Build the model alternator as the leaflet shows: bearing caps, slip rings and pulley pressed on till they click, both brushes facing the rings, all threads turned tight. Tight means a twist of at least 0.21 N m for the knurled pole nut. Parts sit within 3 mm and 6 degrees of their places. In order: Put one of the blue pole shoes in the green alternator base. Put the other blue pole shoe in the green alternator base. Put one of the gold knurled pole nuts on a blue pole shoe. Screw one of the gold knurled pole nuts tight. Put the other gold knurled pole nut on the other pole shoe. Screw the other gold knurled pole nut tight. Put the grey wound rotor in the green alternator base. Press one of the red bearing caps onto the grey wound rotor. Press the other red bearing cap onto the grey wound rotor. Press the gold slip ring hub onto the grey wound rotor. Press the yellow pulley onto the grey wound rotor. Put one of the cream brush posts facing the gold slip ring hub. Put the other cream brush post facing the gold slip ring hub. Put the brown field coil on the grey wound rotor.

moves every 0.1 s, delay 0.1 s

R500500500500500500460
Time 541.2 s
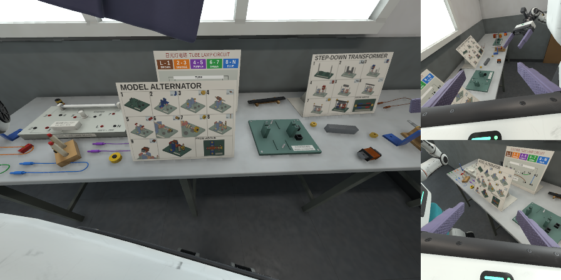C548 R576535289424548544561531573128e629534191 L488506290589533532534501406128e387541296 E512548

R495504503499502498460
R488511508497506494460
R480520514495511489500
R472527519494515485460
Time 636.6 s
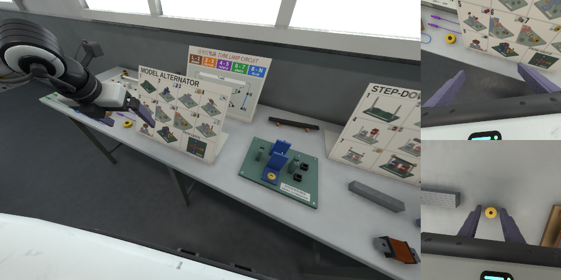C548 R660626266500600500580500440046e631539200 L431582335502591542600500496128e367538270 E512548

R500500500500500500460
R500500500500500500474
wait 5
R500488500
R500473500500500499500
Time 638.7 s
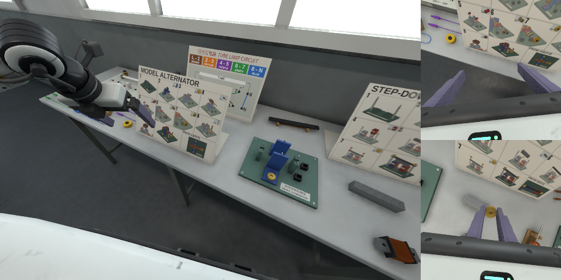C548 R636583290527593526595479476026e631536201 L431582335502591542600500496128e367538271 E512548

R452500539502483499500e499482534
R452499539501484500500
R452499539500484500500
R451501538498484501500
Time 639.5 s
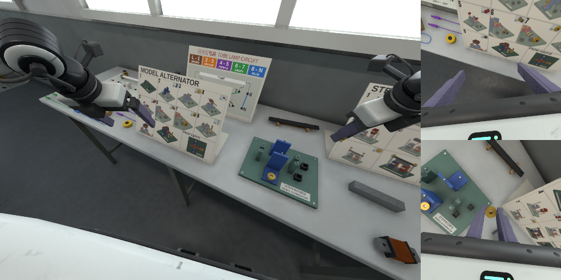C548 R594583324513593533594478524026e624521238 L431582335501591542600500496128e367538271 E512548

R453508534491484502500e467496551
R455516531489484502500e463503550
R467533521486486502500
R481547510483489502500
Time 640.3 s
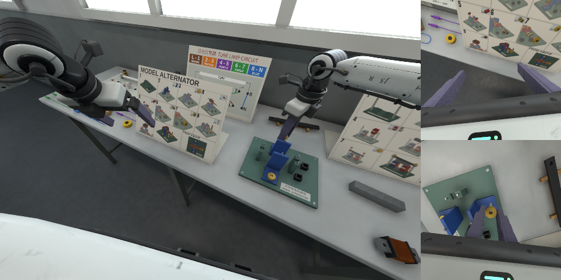C549 R568605341500600502580499560026e599530273 L431581335502591542600500496128e367537270 E512548

R501511500
hold
hold
hold
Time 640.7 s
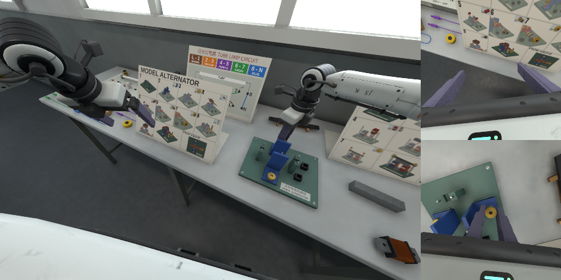C548 R568614341500600500579500561026e598533273 L431581335502591542600500496128e367537271 E512548

R500501500
R500502500
R501504501
R501504501
R501504500500500501500
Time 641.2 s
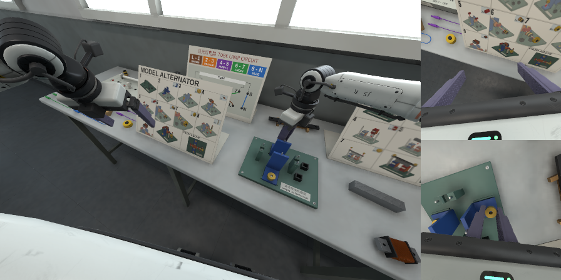C548 R568615341500600500579500561026e598533274 L431581335502591541600500496128e367537271 E512548

R500503500
R500504500
R500504500
R500505500
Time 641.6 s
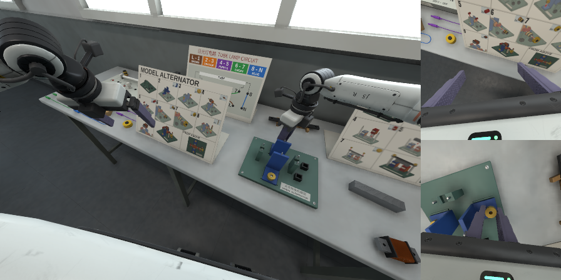C548 R568617341499600500579501561026e598535274 L431581335502591542600500496128e367537271 E512548

R500505500
R500505500
R500505500
R500505500
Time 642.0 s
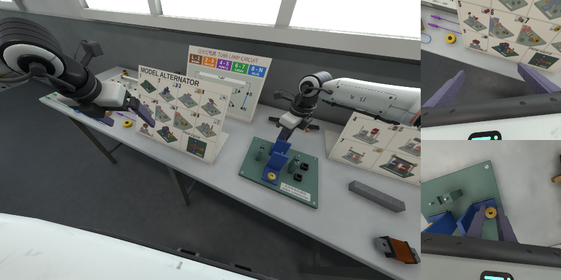C548 R568619341499600500579501561026e598536274 L431581335502591542600500496128e367537271 E512548

R500505500
R500506500
R500500500
hold
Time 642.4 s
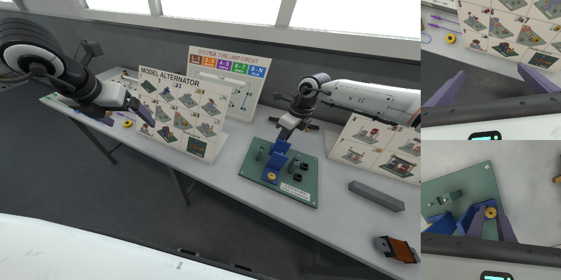C548 R568619341499600500579501561026e598536274 L431581335502591542600500496128e367538271 E512548

hold
hold
hold
hold
R500500500500522500500
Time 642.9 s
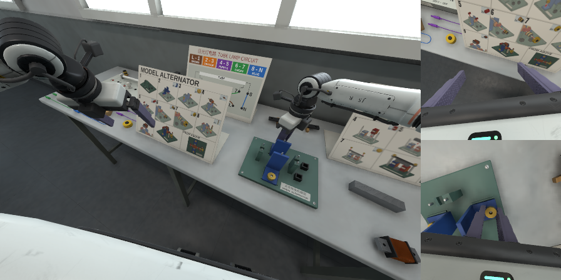C548 R568619341499600500579501561026e598536274 L431581335502591542600500496128e367537271 E512548

R500500500500543500500
R500500500500551500500
R500500500500551500500
R500501500500551500500
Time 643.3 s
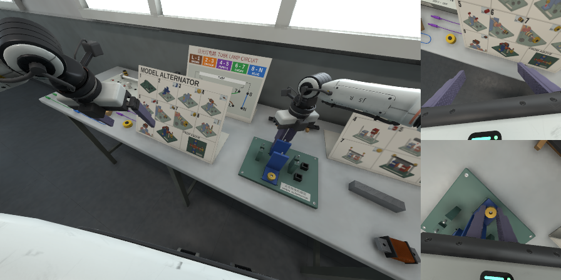C548 R568619341499600500600501505026e598536274 L431581335502591542600500496128e367537271 E512548

R500501500500551500500
R500501500499551500500
R500501500499551500500e496495503
R499501500500552500500
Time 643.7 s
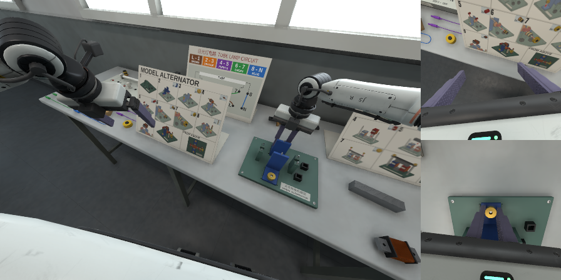C548 R568619341499600500575501434026e598535274 L431581335502591542600500496128e367538271 E512548

R499501500500552500500
R499501500500551500500
R499501501500551500500
R499501501500551500500
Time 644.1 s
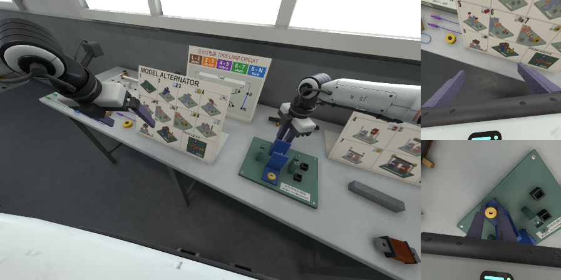C548 R568620341500600500508500400026e597533274 L431582335502591542600500496128e367538271 E512548

R499501501500551500500
R499501501500551501500
R499501501500548501500
R499501501500530500500e497497502
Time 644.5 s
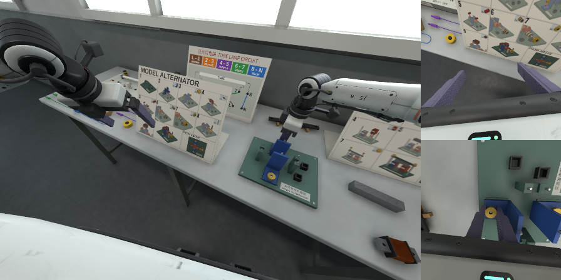C548 R568620341500600500436500423026e597532274 L431582335502591542600500496128e367538271 E512548

R499501502500511500500
hold
hold
R500500500500500500500
hold
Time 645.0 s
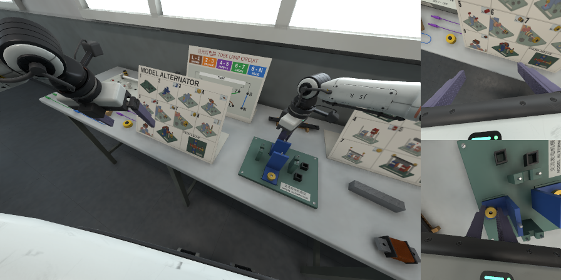C548 R568619341500600500423500436026e596531275 L431581335502591542600500496128e367538271 E512548

hold
hold
R500500501500500500510
R500500501500500500509
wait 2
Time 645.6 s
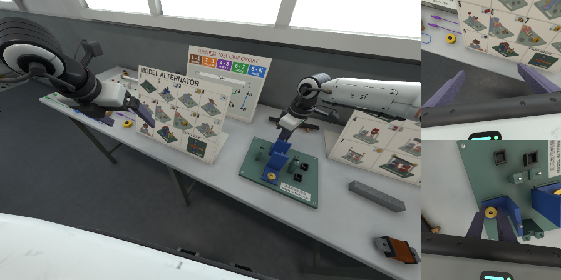C548 R568619341500600500423500436034e597531274 L431581335502591542600500496128e367537271 E512548

R500501500500498500500
R500501500500481500500
R500500500500460501500
R500500500500448500500
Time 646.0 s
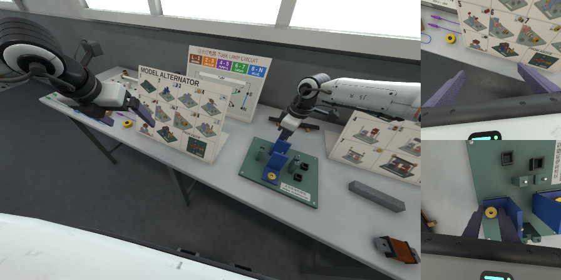C548 R568620341500600500438500422035e597531274 L431581335502591542600500496128e367537271 E512548

R500500500500445500500
R499500501500445500500
R500500500500446500500
R500500500500446500500
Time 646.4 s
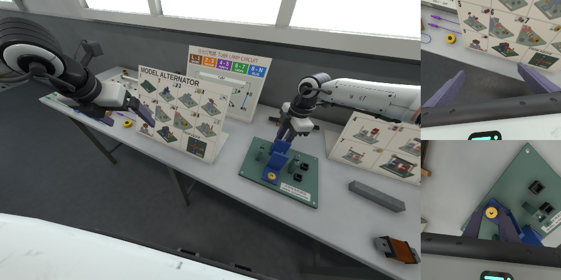C548 R568620341499600500514500401035e597533274 L431581335502591542600500496128e367537271 E512548

R500500500501445500500
R500500500501445500500
R500500500500446500500
R500500500500446500500e499500501
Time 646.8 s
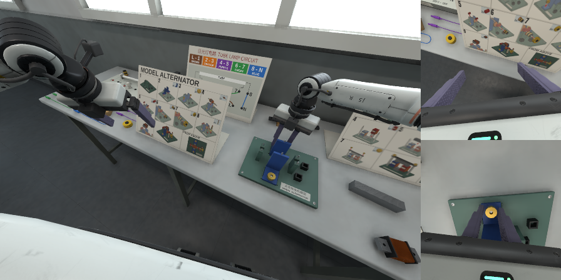C548 R568619341499600500582501443035e598535274 L431581335502591542600500496128e367537271 E512548

R500501500500445500500
R500500500501445500500
R500500500500446500500
R500500500500446500500
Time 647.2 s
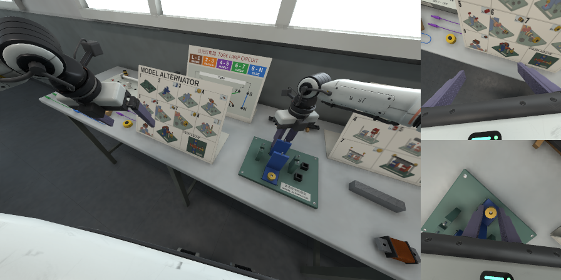C548 R568619341499600500598501522035e598536274 L431581335502591541600500496128e367537271 E512548

R500500500500445500500
R500500500500445500500
R500500500500446500500
R500500500500446500500
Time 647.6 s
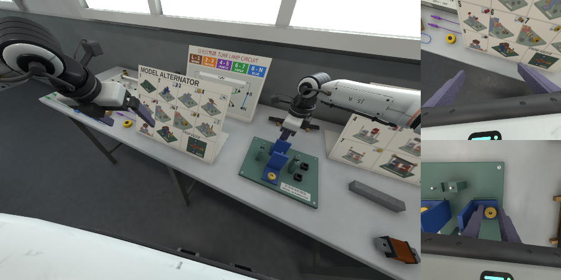C548 R568619341499600500559500581035e598537274 L431581335502591542600500496128e367537271 E512548

R500500500500445500500
R500500500500445500500e500498499
R500500500500446500500
R500500500500446500500
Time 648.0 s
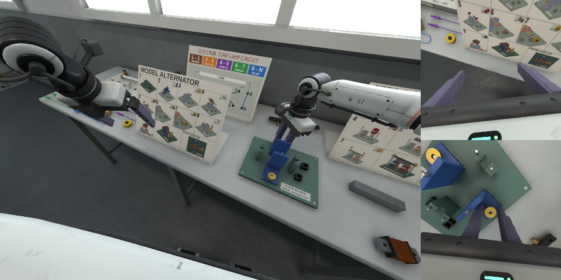C548 R568619341500600500471500596035e598538274 L431581335502591541600500496128e367537271 E512548

R500501500500445500500
R501500500500445500500
R500500500500446500500
R500500500500446500500
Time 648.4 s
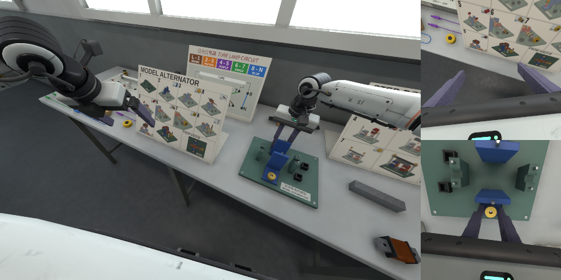C548 R568619341499600500410499544035e599538273 L431581335502591542600500496128e367537271 E512548

R500500500500447500500
R500500500500464500500
R500500500500485500500
hold
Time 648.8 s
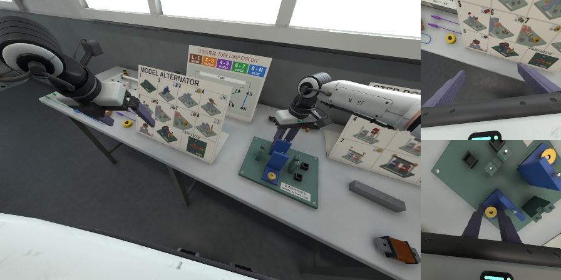C548 R568619341499600500401499483035e599539273 L431581335502591542600500496128e367537271 E512548

hold
R500500500500501500488
hold
hold
hold
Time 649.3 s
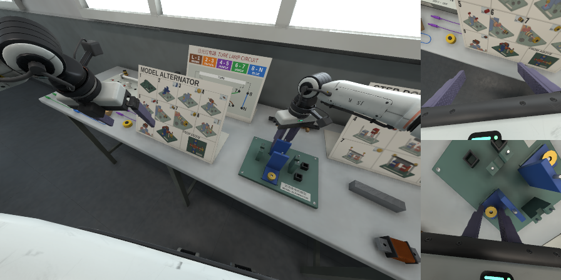C548 R568619341499600500402499483035e599539273 L431581335502591542600500496128e367537271 E512548

R500500500500501500500
R500500500500518500500
R500500500500540500496e501496500
R500500500500552500500
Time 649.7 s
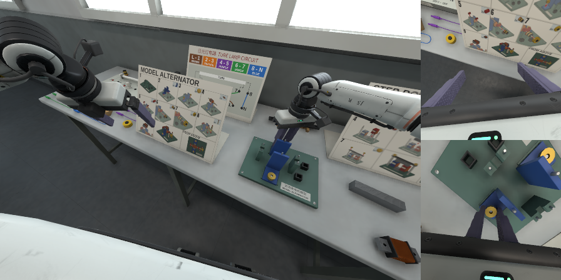C548 R568619341499600500400499493027e599539273 L431581335502591542600500496128e367537271 E512548

R500500500500554500500
R499500500500555500500
R499500500500555500500
R499500500500554500500
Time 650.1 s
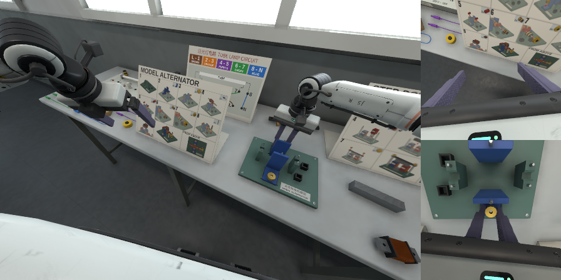C548 R568620341499600500426499567027e599539273 L431581335502591541600500496128e367537271 E512548

R499500500499554500500
R499500500499555501500e497496502
R499500501500555500500
R499500501500554500505
